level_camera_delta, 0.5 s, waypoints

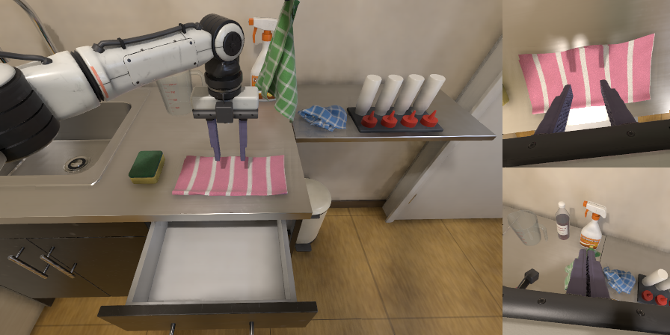R 74 78 530, -15 64 75, 98 -1 20, 2. L -51 384 416, 0 100 0, 100 0 1, 50. Base. Head 0 46. Camera 1367, 0 72 70, 100 0 0

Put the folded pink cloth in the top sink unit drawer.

R500500500500500500501 L502558497500501499500 B500500500 E500500
